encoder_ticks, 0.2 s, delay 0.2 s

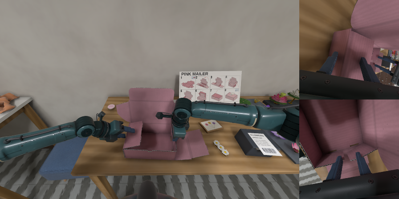R joints 77 37 -94 105 68 -80 -15, 456 -130 82, 16 -1 -99, 98 -7 16, 35. L joints 59 54 -82 112 68 -34 63, 466 102 88, 37 -62 -70, -4 -76 65, 58. Torso joints 416. Base. Camera 115 -1 559, 80 -1 -60, -2 -100 0
2928,2468,984,3247,2825,1142,1882,35,2715,2668,1114,3317,2824,1656,2763,58,416,0,0,2048

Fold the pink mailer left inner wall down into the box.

2918,2464,981,3228,2839,1146,1873,36,2725,2636,1111,3321,2744,1594,2827,61,415,0,0,2048
